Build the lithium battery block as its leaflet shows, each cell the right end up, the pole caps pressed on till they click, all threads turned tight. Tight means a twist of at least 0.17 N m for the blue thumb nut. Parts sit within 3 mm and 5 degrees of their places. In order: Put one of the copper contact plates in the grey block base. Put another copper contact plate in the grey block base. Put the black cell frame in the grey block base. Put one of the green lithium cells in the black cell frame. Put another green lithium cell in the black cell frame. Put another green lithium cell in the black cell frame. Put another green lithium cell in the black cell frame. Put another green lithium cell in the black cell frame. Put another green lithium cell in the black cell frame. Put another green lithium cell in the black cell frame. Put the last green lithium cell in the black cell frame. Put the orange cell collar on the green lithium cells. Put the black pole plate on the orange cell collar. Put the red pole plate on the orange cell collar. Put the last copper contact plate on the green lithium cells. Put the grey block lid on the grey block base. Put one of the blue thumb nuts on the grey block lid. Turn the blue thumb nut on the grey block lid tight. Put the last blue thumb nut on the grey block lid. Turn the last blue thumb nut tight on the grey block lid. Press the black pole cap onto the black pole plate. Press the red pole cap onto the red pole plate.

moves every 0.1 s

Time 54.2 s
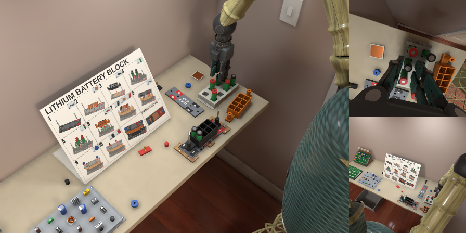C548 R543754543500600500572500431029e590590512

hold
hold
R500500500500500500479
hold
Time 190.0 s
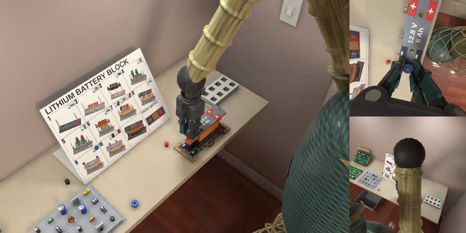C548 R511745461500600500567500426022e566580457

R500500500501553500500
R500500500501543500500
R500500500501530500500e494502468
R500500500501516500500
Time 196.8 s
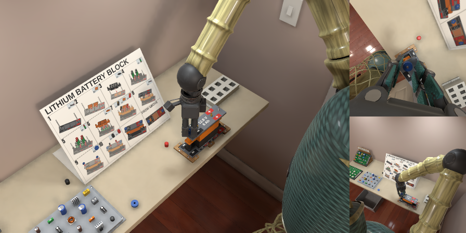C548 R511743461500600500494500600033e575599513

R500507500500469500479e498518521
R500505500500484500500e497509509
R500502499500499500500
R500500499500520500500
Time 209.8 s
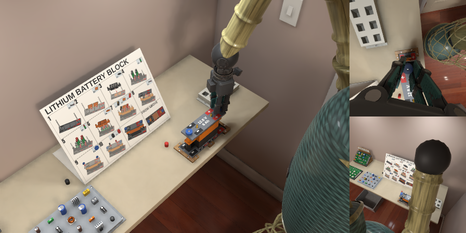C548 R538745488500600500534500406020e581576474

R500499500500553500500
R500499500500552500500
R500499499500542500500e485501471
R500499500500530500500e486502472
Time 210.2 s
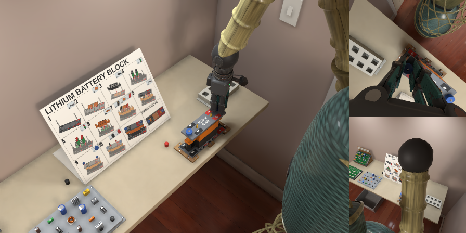C548 R538745488500600500462500408020e575576462

R500499500500515500500
hold
hold
R500499500500499500513
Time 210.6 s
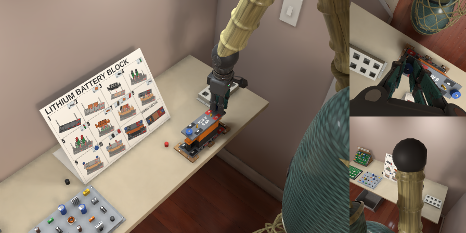C548 R538745488500600500450500414020e573576458

R500498499500495500500e498500494
R500496499500478500500
R501494499500459500500
R501494500500449500500
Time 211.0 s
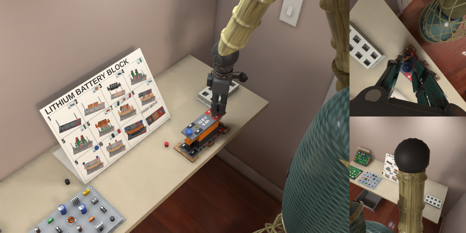C548 R538743488500600500480500402033e576575459

R501496501500445500500
R499498500500442500500e518499531
R499499499500442500500
R500500500500443500500e517502533
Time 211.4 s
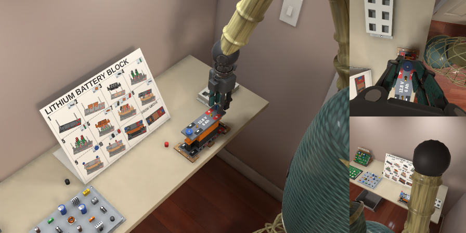C548 R538742488499600500568500427033e583574471

R501500500500443499500
R500500499500442499500e517505536
R499500499500443500500
R500500500500443500500
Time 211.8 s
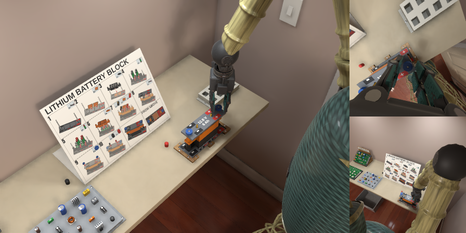C548 R538742488500600500600500505033e590576486

R501500500500443500500e522512543
R500500499500442500500
R500501500500443500500
R500501500500443500500e521523548
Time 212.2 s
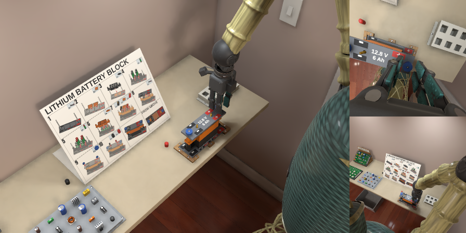C548 R538742488500600500561500579033e599582505

R500502499500444499500
R500504500500452500500e518530546
R500506500500464500479e513527536
R500504500500480500500e506515519
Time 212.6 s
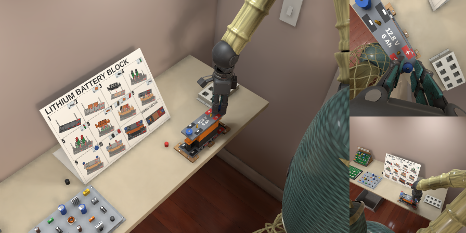C548 R538744489499600500501500600021e607594524

R500501499500495500500e500503504
R500500498500518500500e492491487
R500500498500540500500
R500500499500552500491e481476462
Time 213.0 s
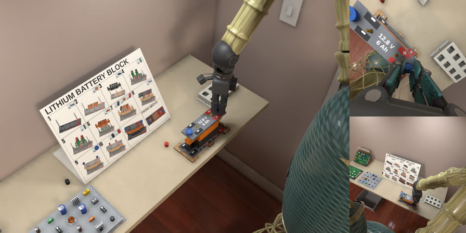C548 R538744489499600500536500593020e604591519

R500500499500555500500
R500500499500556500500
R500500500500555500500e478481456
R500500500500555500500
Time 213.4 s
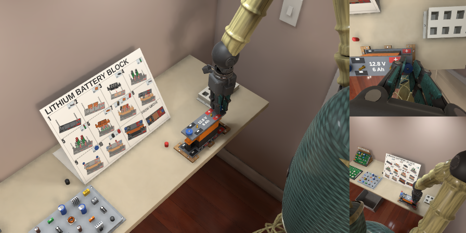C548 R538744488499600500593501536020e595581501

R500500500500555500500e479487459
R500500500501555499500
R500500500501555499500e481492463
R500500500501555500500
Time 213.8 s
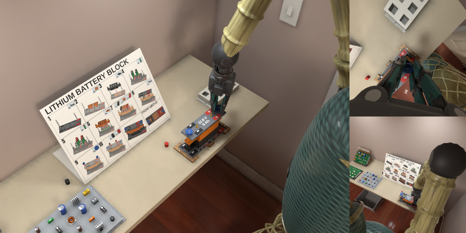C548 R538744488500600500590500456020e587577485

R500500500500555500500
R500500500500555500500
R500500500500555500500e484498470
R500500500500554499500e485499472
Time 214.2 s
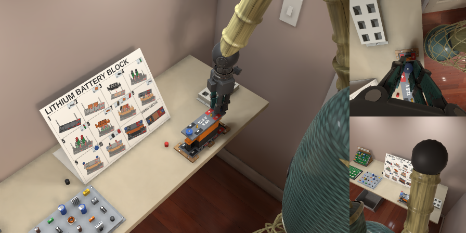C548 R538744488499600500538500407020e581575471

R500500500500554499500
R500500500501545500500
R500500500501533500500e484502471
R500500500500519500500
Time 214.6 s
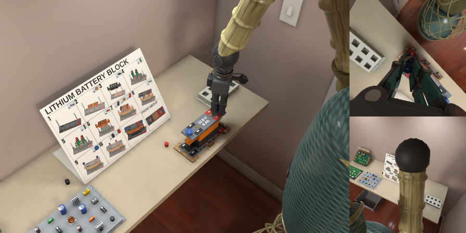C548 R538744488499600500469500405020e575576460

hold
hold
R500500500500499500513e497501493
R500499499500495500500e496501491
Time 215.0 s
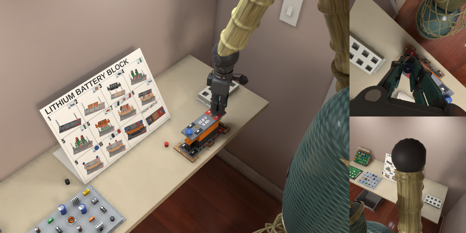C548 R538744488499600500468500405030e573576457

R500497499501478500500e504498501
R501495500500460500500
R501495501500450499500
R500496501500446499500
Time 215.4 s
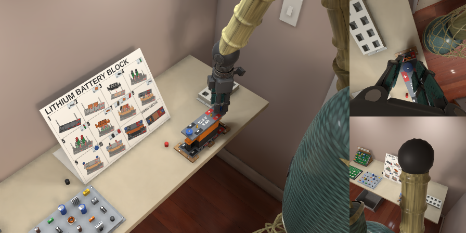C548 R538742489500600500527500404033e577575461

R499498499500445500500e518498530
R500499499500445500500
R501500500500445500500
R500500500500444500500e517503534
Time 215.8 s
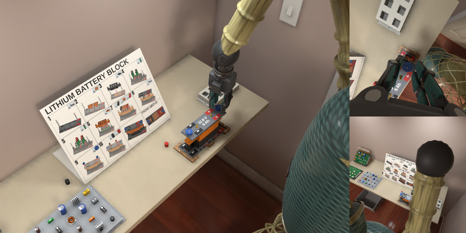C548 R538742489500600500589501455033e584574473

R499500499500445500500
R500500500500445500500
R500500500500445499500e519508538
R500500499500444499500
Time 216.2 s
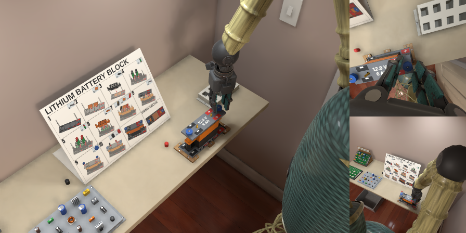C548 R538742488500600500593500536033e592577489

R500500500500444500500
R500500500499444500500
R500501499500445500500e521521547
R500503500500445500500
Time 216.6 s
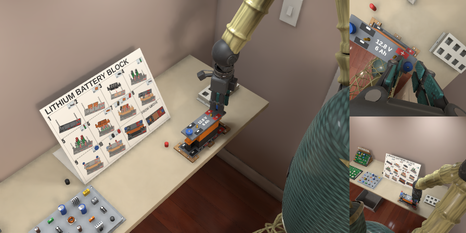C548 R538742488500600500535500594033e601584508

R500505500500454500500e516526544
R500506499500466500479e510523534
R500504499500481500500
R499501499500496500500
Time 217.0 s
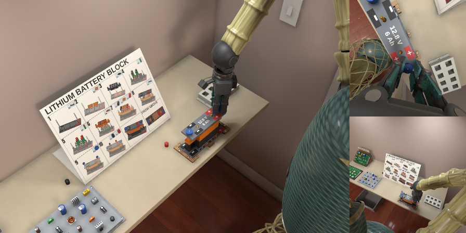C548 R538744489500600500493500600021e605593522

R500500499500519500500
R500500499500542500500e485481469
R500500499500554500500
R500500499500557500500e477477455
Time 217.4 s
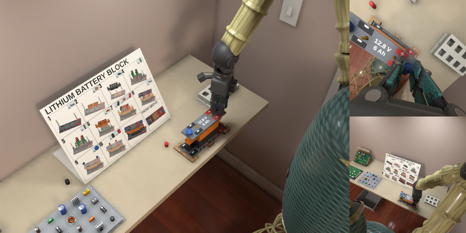C548 R538744489499600500552501586021e600586511

R500500499500558499500
R500499499500558499500e477483456
R500499499501557500500
R500499500501557500500e480489459
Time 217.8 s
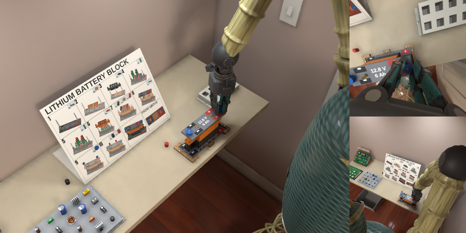C548 R538744488499600500599501516021e590578492

R500499500500557499500
R500499500500557499500
R500499500501557500500
R500499499501557500500e483497466
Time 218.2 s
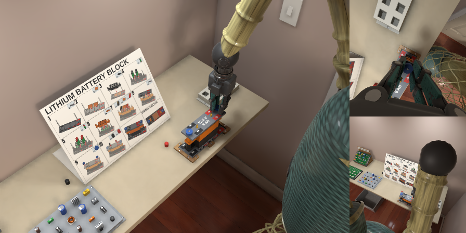C548 R538744488499600500577501436021e583576477

R500499499501557499500
R501499500500557499500
R501499500500557500500e486500471
R500499500500557500500
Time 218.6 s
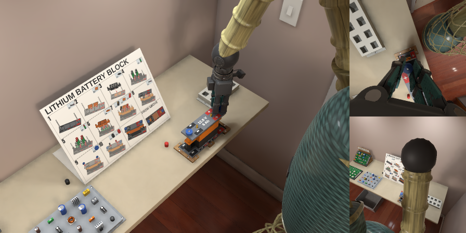C548 R538744488499600500501500400021e577576464

R500499500500557500500e485503469
R500499500500556500500
R500499500500547499500e481506462
R500499499500536499500e478509457
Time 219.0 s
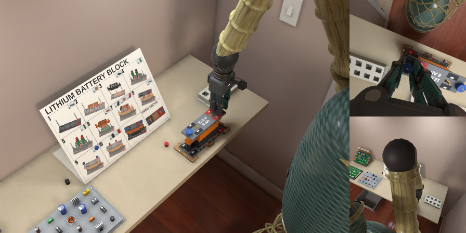C548 R538745488500600500432499426021e570577450

R500499499501521500500e484507467
hold
R501499500500501500500
hold
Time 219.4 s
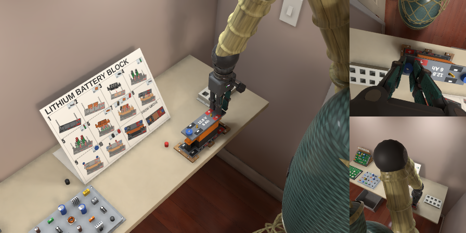C548 R538745488499600500424499436021e566579443

R500499500
R500499499500499500512
hold
R500499500500497500500
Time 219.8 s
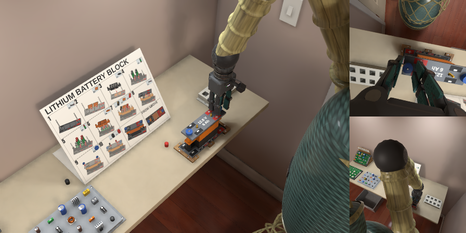C548 R538744488499600500424499435033e566579443

R500497500500480499500
R500495499500459499500
R500494500500447500500
R500495500500443500500
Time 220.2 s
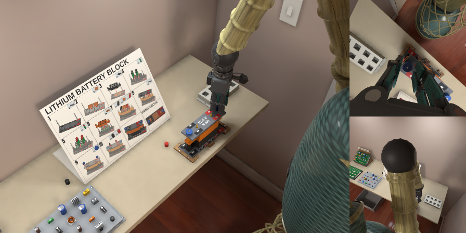C548 R538742488500600500476500403033e571576449

R500498500500443500500e521493535
R500500499500443500500
R500500500500443500500
R500499500500443500500
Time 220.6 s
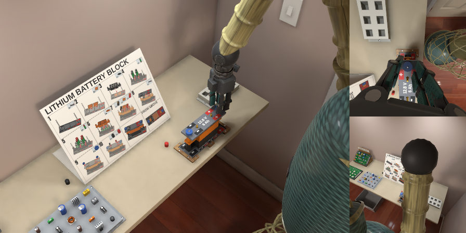C548 R538742488500600500549501413033e579574463

R500499500500443500500e518500534
R500500500500443500500
R500500500500443499500
R500500500500443499500
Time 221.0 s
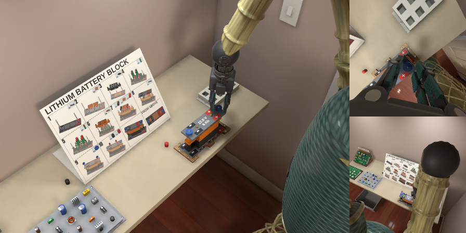C548 R538742488500600500598500480033e586575477

R500500499500443500500e519507538
R500500500499444500500
R501501500500443500500
R500503500500444500500e517514541
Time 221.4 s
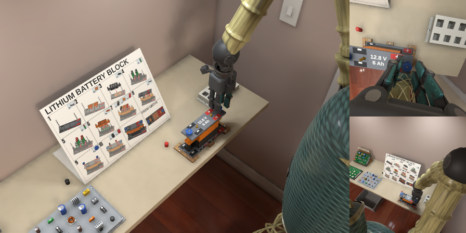C548 R538742489499600500572500570033e594578494

R499505499500453500500
R500506500500465500479
R500504500500480500500
R500501498500495500500
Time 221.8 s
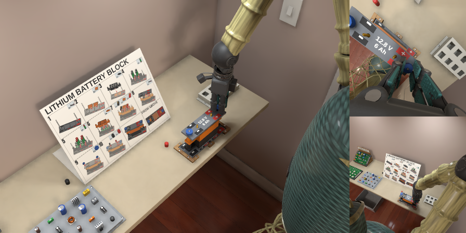C548 R538744489499600500535500594020e597583506

R500500499500518500500e492495487
R500500499500539500500e485489472
R500500499500550499500
R500500499500554500500
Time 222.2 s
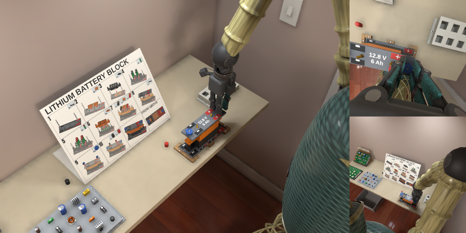C548 R538744488500600500580501560020e592580496

R500500499501554500500e481490461
R500500499501554499500
R500500500500554500500
R500500500500554500500
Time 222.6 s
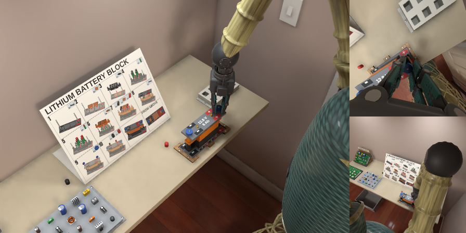C548 R538744488499600500599501483020e585576481

R500500500500554500500
R500500499501553499500e484498470
R500500499501553499500
R500500500500553500500
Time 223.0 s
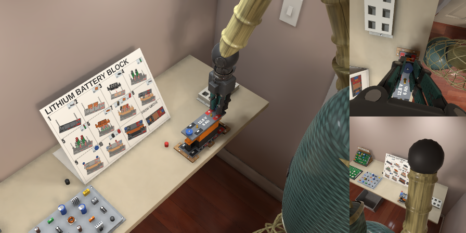C548 R538744488500600500556500417020e579575469

R500500499500553500500
R500500500501553500500
R500500500501554499500
R500500500501553499500e483505468
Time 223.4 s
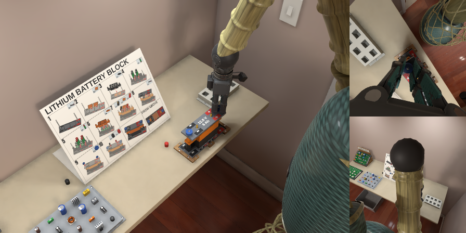C548 R538745488499600500489500401020e573576456

R500500500501544500500
R500500500501532500500
R500499500501518500500
hold
